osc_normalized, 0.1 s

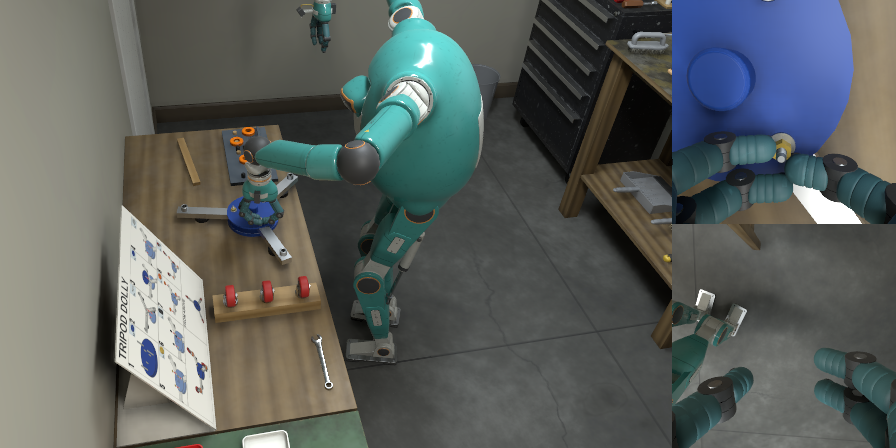R 307 -310 210, 0 0 -100, 47 -88 0, 40, tips 0 -29 145, 12 28 146, -12 28 146. L 354 416 37, 0 -1 -100, -100 -2 0, 0, tips 0 9 130, 12 -13 131, -12 -2 128. Base. Camera 47 1694 1187, 6 -75 -66, -99 -13 5

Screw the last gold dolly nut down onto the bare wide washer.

[0.000, 0.000, 0.000, 0.000, 0.000, 0.000, 0.38, 0.000, 0.000, 0.000, 0.000, 0.000, 0.000, 0.000, 0.000, 0.000, 0.003, 0.000, 0.001, -0.003, -0.007, -0.064, 1.00, 0.000, 0.000, 0.000, 0.000, 0.000, 0.000, 0.000, 0.000, 0.000, 0.000, 0.000, 0.000]
